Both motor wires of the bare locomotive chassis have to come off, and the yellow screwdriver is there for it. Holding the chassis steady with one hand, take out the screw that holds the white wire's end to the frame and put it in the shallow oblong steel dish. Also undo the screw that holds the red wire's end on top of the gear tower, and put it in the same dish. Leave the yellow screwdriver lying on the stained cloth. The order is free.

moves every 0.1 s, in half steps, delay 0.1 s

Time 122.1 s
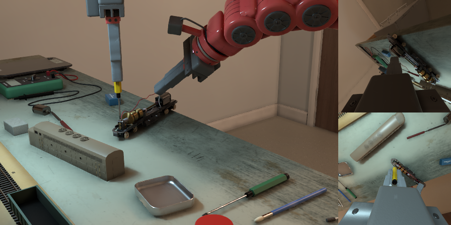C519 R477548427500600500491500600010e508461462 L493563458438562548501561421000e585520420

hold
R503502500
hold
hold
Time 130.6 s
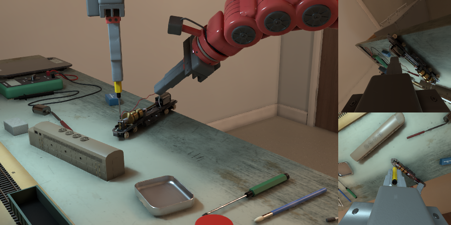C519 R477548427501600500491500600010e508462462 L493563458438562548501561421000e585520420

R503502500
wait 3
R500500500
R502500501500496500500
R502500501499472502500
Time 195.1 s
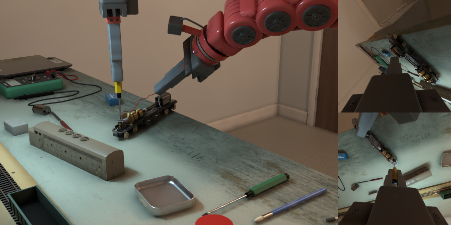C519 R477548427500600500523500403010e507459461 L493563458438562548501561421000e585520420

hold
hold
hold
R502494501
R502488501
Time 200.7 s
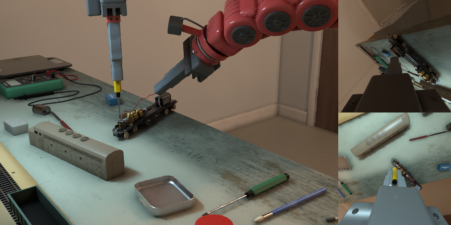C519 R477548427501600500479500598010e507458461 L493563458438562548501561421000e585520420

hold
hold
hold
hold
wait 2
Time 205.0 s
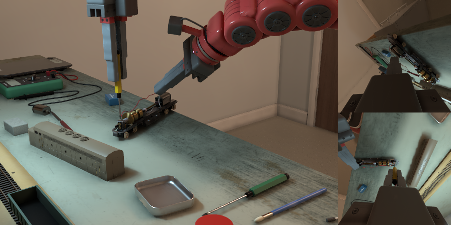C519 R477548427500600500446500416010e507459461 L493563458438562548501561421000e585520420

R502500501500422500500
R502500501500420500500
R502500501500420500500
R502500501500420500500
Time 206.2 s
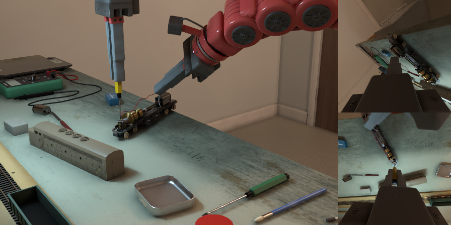C519 R477548427500600500542500409010e507459461 L493563458438562548501561421000e585520420

hold
R502494501
R503488502
hold
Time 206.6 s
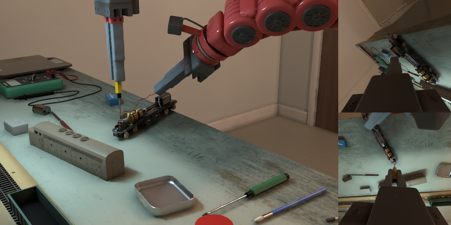C519 R477548427500600500542500409010e507459461 L493563458438562548501561421000e585520420

hold
hold
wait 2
R502496501500502500500
R502496501500510500500
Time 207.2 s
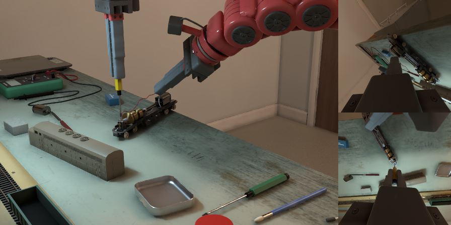C519 R477547427500600500542500409010e507458461 L493563458438562548501561421000e585520420

R502496501500522500500
R503498500500536500500
R503498500500552500500
R503498500500564500500
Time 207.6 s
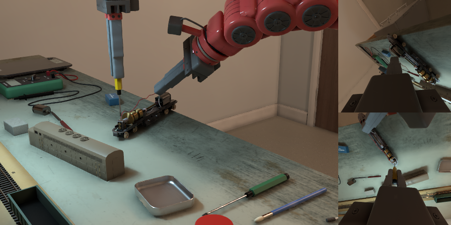C519 R477547427500600500530500404010e507458461 L493563458438562548501561421000e585520420

R502498501500576500500
R502498501500584500500
R500498500500590500500
R501496498500596500500
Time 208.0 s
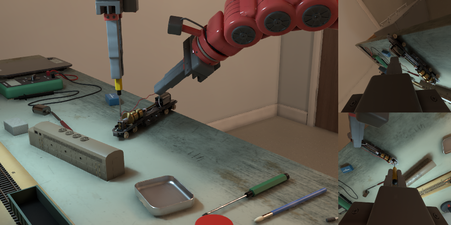C519 R477547427500600500487500401010e507458461 L493563458438562548501561421000e585520420

R501496498500598500500e500506497 Le497500500
R503496500502598501500
R503498500502594501500
R503498502500588500500
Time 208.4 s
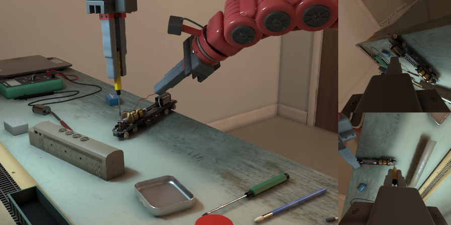C519 R477547427500600500438500422010e507458461 L493563458438562548501561421000e585520420

R502498501500580500500
R502498501500568500500
R503498500500556500500
R503498500500542500500
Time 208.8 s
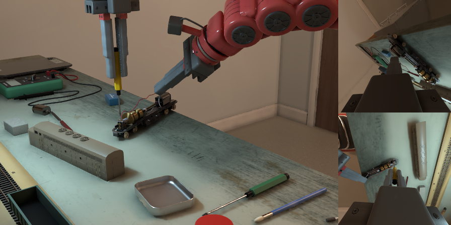C519 R477547427500600500410500456010e507458461 L493563458438562548501561421000e585520420

R503496500500528500500
hold
hold
hold
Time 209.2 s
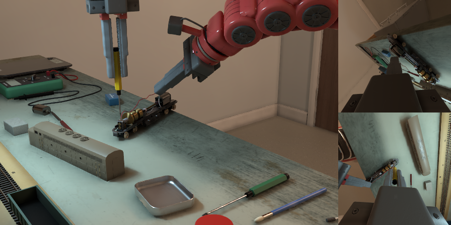C519 R477547427500600500405500470010e507458461 L493563458438562548501561421000e585520420

hold
R502500501
R502504501
hold
R503504500
hold
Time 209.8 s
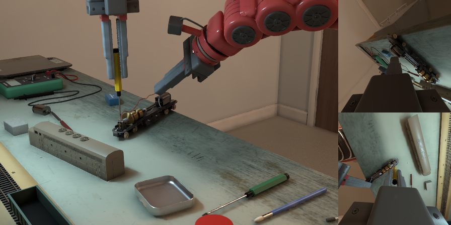C519 R477548427500600500404500471010e507458461 L493563458438562548501561421000e585520420

hold
R500500500
hold
hold
R503500500
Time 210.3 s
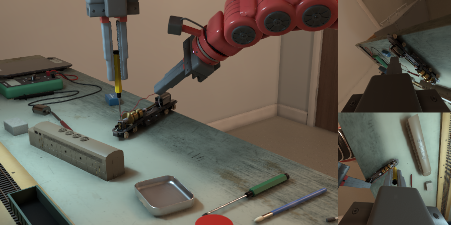C519 R477548427500600500404500470010e507458461 L493563458438562548501561421000e585520420

R503500500
hold
hold
R503500500500474500500
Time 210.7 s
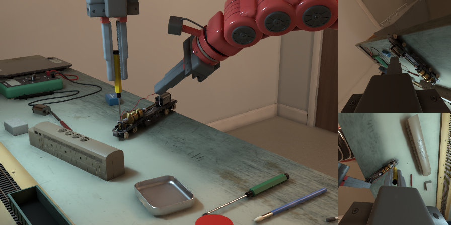C519 R477548427500600500404500470010e507458461 L493563458438562548501561421000e585520420

R503500500500446500500
R503500500500424500500
R503500500500416500500
R503500500500414500500
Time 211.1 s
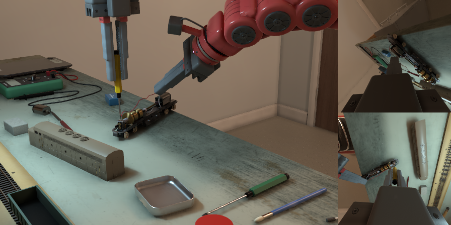C519 R477548427500600500413500450010e507458461 L493563458438562548501561421000e585520420

R503500500500412500500
R502500501498412499500
R502500501498412499500
R503500500500414500500
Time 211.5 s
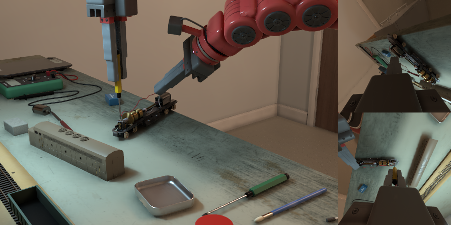C519 R477548427500600500447500415010e507459460 L493563458438562548501561421000e585520420

R503500500500414500500
R502500501500414500500
R502500501500412500500
R502500501500414500500
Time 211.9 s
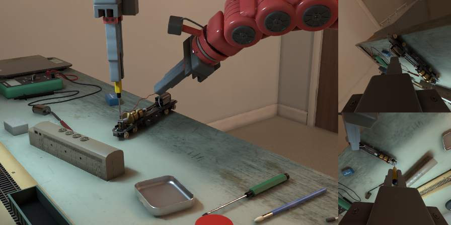C519 R477548427500600500493500400010e507459461 L493563458438562548501561421000e585520420

R503500502500418500500
R503500502500440500500
hold
R502500501
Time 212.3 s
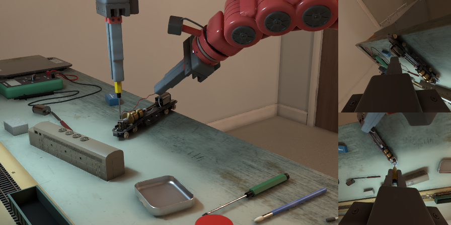C519 R477548427500600500537500407010e507459461 L493563458438562548501561421000e585520420

hold
hold
hold
R502494501
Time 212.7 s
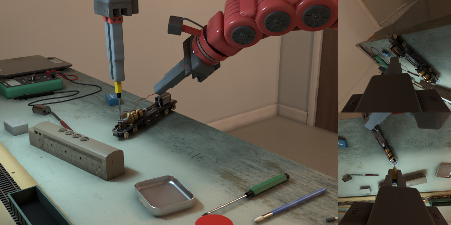C519 R477548427501600500543500410010e507459461 L493563458438562548501561421000e585520420

R502490501
R503488502
hold
hold
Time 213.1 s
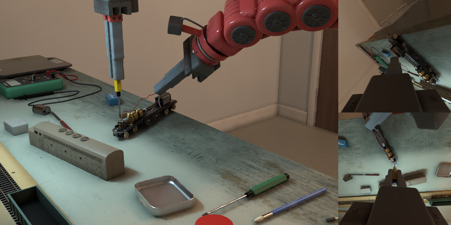C519 R477547427500600500542500409010e507458461 L493563458438562548501561421000e585520420

hold
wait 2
R503498500500504500500
R503498500500510500500
R503498500500518500500
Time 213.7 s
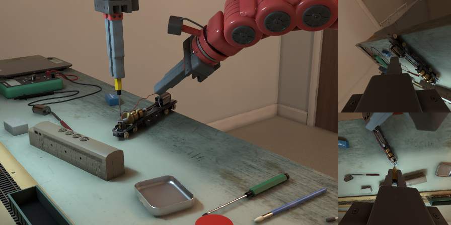C519 R477547427500600500541500409010e507458461 L493563458438562548501561421000e585520420

R503498500500528500500
R502498501499536502500
R502498501499546502500
R502496501500554500500
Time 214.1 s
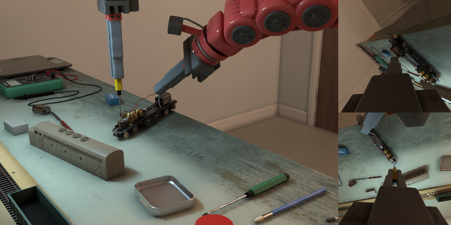C519 R477547427500600500526500404010e507458461 L493563458438562548501561421000e585520420

R503496500500562500500
R501496498500570500500
R503498500500576500500e500506497 Le499500502
R501498498500582500500
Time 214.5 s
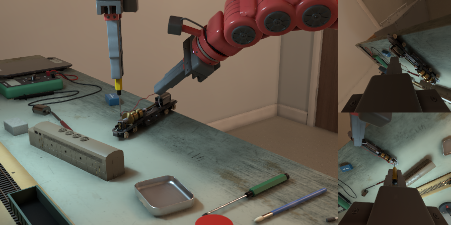C519 R477547427500600500491500400010e507458461 L493563458438562548501561421000e585520420

R502498501500588500500
R503498502500594500500
R504498501502598501500
R504496498502600501500
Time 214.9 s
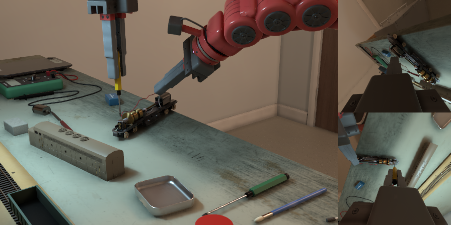C519 R477547427500600500444500417010e507458461 L493563458438562548501561421000e585520420

R503496500500602500500
R500496500500604500500e497508500
R500496500500606500500
R500498500500604500500
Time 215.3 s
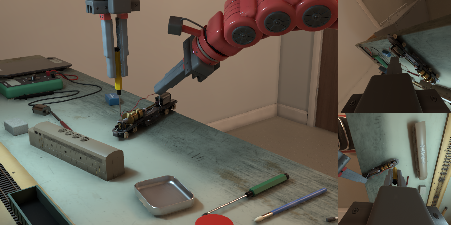C519 R477547427500600500408500461010e507457461 L493563458438562548501561421000e585520420

R504500501500602500500
R504500501500600500500
R504498501500596500500
R503498500500592500500
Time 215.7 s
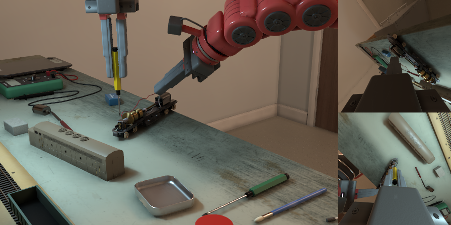C519 R477547427500600500401500517010e507458461 L493563458438562548501561421000e585519420

R503498500500586500500
R503498500500580500500
R503496500500574500500
R502496501500568500500
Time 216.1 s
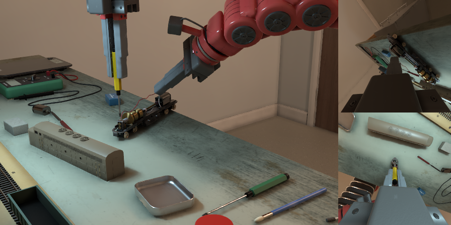C519 R477547427500600500421500561010e507459461 L493563458438562548501561421000e585519420

R502496501500560500500
R502498501500550500500
R503498500500540500500
R503498500500532500500
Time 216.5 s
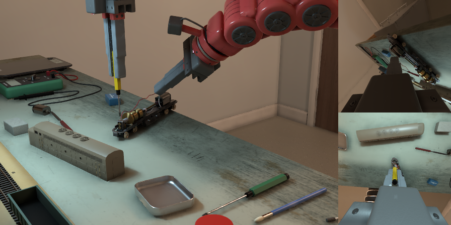C519 R477547427500600500445500583010e507459462 L493563458438562548501561421000e585519420

R503498500500522500500
R502498501500514500500
hold
hold
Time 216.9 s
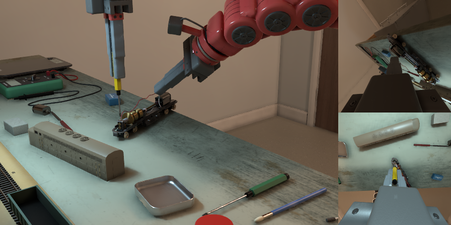C519 R477547427500600500456500590010e507459462 L493563458438562548501561421000e585519420

R501496498
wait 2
R503500500
R503504500
hold
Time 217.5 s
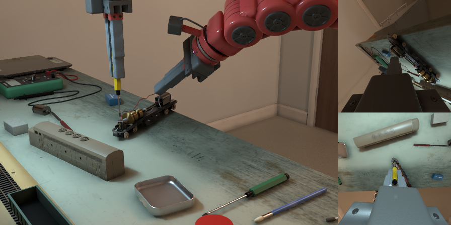C519 R477547427500600500456500590010e507459461 L493563458438562548501561421000e585519420

R502504501
hold
R502500501
hold
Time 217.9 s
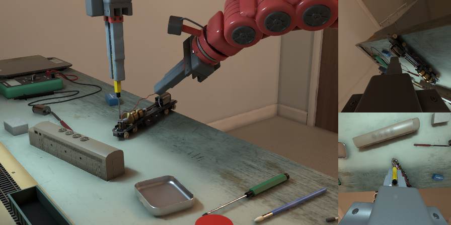C519 R477548427500600500456500590010e507459461 L493563458438562548501561421000e585519420

R502500501
hold
hold
hold
hold
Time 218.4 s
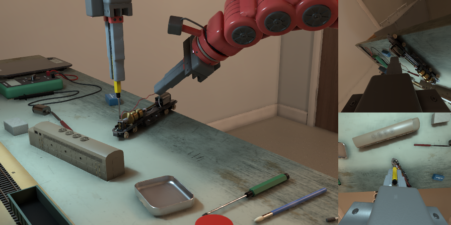C519 R477548427500600500456500590010e507460461 L493563458438562548501561421000e585519420

hold
R503496500
R503492500
hold
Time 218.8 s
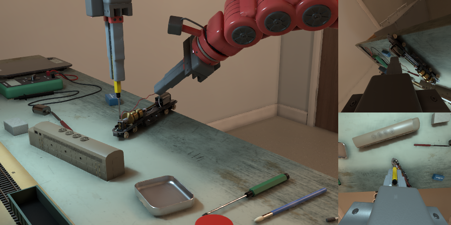C519 R477548427500600500456500590010e507460461 L493563458438562548501561421000e585519420

R502492501
R502496501
R503498500
R503502500
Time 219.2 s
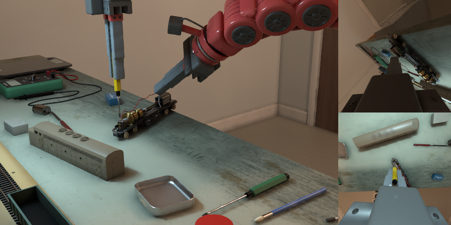C519 R477547427500600500456500590010e507459461 L493563458438562548501561421000e585519420

hold
hold
R502500501
hold
R503500500
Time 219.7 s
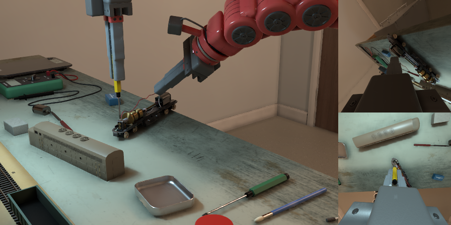C519 R477548427500600500456500590010e507459461 L493563458438562548501561421000e585519420

R503500500
hold
hold
hold
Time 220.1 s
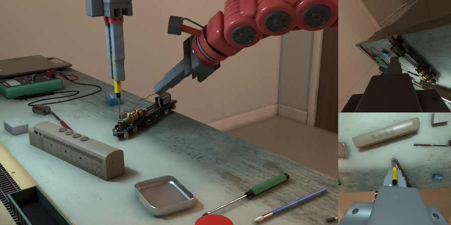C519 R477548427500600500456500590010e507459461 L493563458438562548501561421000e585519420

hold
R503500500500474500500
R503500500500446500500
R503500500500426500500
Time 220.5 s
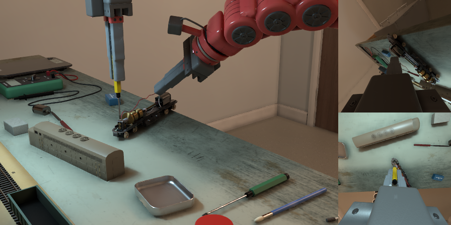C519 R477548427500600500454500589010e507459461 L493563458438562548501561421000e585519420

R503500500500418500500
R503500500500416500500
R503500500500416500500
R503500500500416500500
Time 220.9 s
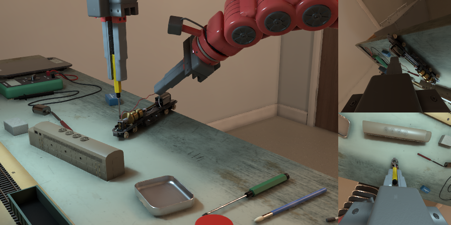C519 R477548427500600500421500561010e507459461 L493563458438562548501561421000e585519420

R503500500500416500500
R503500500500414500500
R503500500500414500500
R503500500500414500500
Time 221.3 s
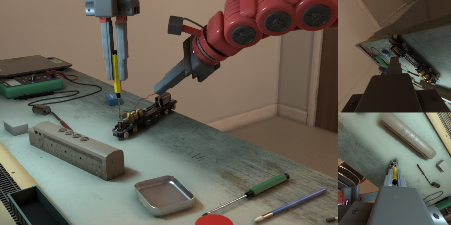C519 R477548427500600500402500518010e507459461 L493563458438562548501561421000e585519420

R503500500500420500500
R503500500500442500500
hold
hold
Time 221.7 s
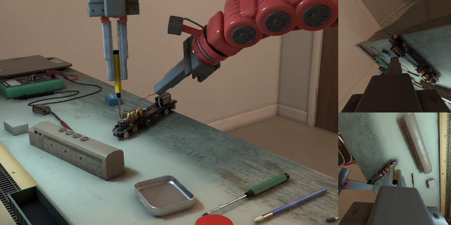C519 R477548427500600500403500474010e507458461 L493563458438562548501561421000e585519420

hold
hold
hold
R503500500500474500500
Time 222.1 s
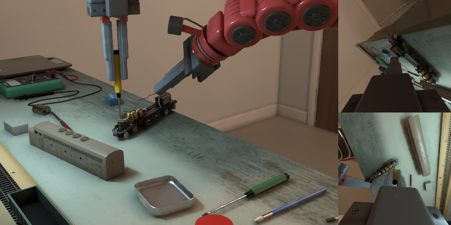C519 R477548427500600500405500469010e507458461 L493563458438562548501561421000e585519420

R503500500500448500500
R503500500500426500500
R503500500500418500500
R503500500500416500500
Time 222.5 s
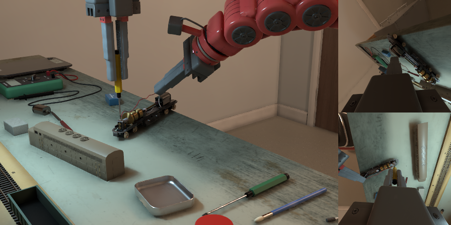C519 R477548427499600500417500444010e507458461 L493563458438562548501561421000e585519420

R503500500500416500500
R503500500500416500500
R503500500500416500500
R501500498500416500500
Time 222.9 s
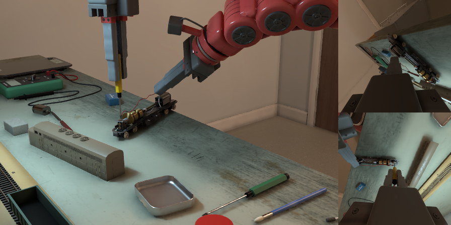C519 R477548427500600500452500412010e507458461 L493563458438562548501561421000e585519420

R500500500498416499500
R500500500498414499500
R501500498500420500500
R501500498500442500500
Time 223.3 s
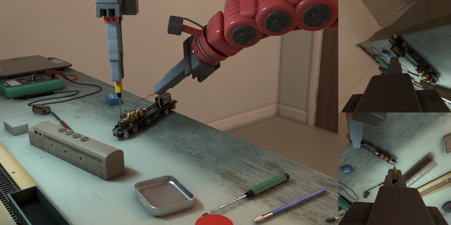C519 R477548427500600500503500400010e507459461 L493563458438562548501561421000e585519420

R502500497500468500500
hold
hold
hold
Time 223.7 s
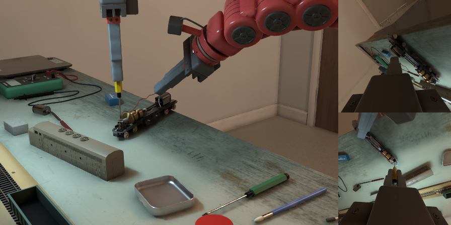C519 R477548427500600501517501402010e507459461 L493563458438562548501561421000e585519420

hold
R501494498
R501490498
R503488500
hold
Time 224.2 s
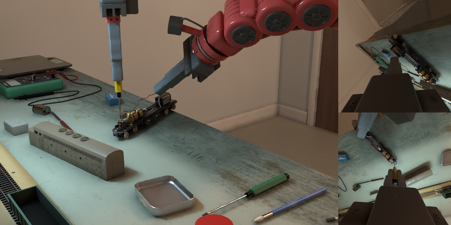C519 R477548427500600500517500402010e507458461 L493563458438562548501561421000e585519420

hold
hold
hold
hold
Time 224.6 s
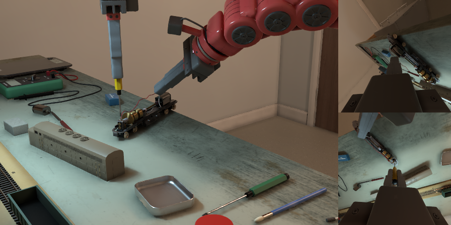C519 R477547427500600500517500401010e507458461 L493563458438562548501561421000e585519420

R502498501500502500500
R502498501500506500500
R502498501500512500500
R503498500500520500500
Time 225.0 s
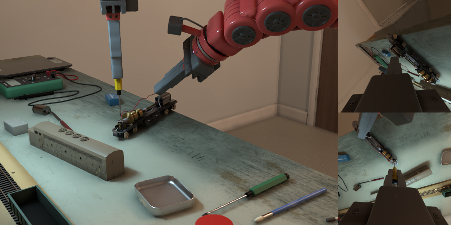C519 R477547427500600500516500401010e507458461 L493563458438562548501561421000e585519420

R503498500500528500500
R503498500500536500500
R502498501500544500500
R502498501500552500500
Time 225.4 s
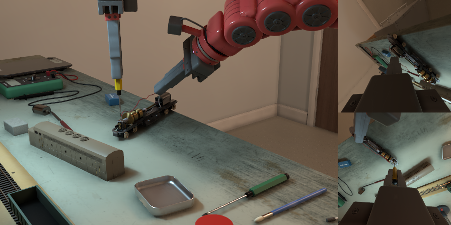C519 R477547427500600500502500400010e507458461 L493563458438562548501561421000e585519420

R501496498502558501500
R501496498502564501500
R504496498502570501500
R502498501500576500500
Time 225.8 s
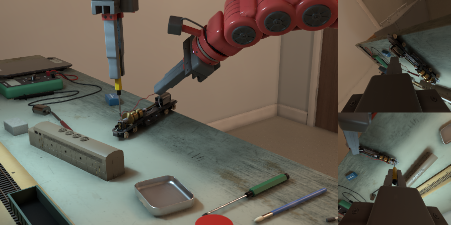C519 R477547427500600500471500404010e507458461 L493563458438562548501561421000e585519420

R504498501499582502500e502506504
R502498501499588502500 Le497504500
R503498500500592500500
R503498500500596500500e497504498 Le498506499
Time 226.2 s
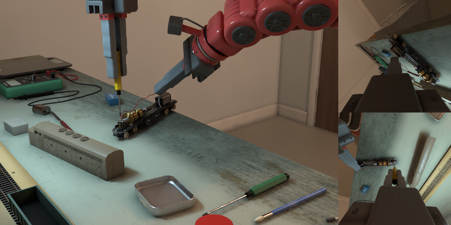C519 R477547427500600500432500426010e507458461 L493563458438562548501561421000e585519420

R503496500500598500500
R503496500500602500500
R504498501500604500500
R502498501500606500500
